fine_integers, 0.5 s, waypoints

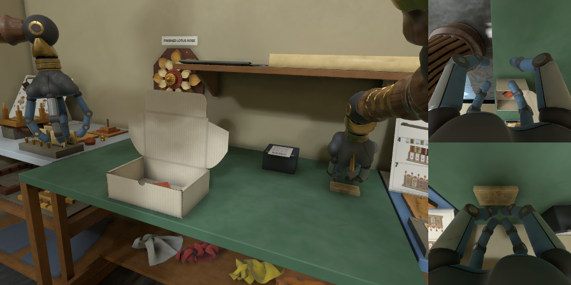R 889 -474 50, 57 1 -82, 58 71 41, 19, tips 0 -20 179, 19 -1 179, 0 19 179, -19 0 179. L 492 300 156, 0 -14 -99, 70 71 -10, 68, tips 0 44 179, 43 0 179, 0 -44 179, -43 0 178. Base. Camera -14 -394 360, 89 38 -27, 40 -91 4
88905,-47446,4991,9773,23782,3192,1937,0,-1970,17879,1920,-52,17880,13,1927,17882,-1937,31,17881,49176,30015,15567,11565,28581,-2019,6841,0,4369,17878,4341,23,17935,4,-4432,17914,-4344,33,17844,0,0,0

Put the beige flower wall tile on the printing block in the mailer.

91946,-46791,2963,9765,23730,3150,1988,0,-2017,17859,1956,-46,17897,13,1960,17898,-1969,37,17897,49129,30048,15583,11561,28571,-2040,6835,0,4367,17882,4387,17,17945,-3,-4421,17919,-4304,-4,17831,2,2,0
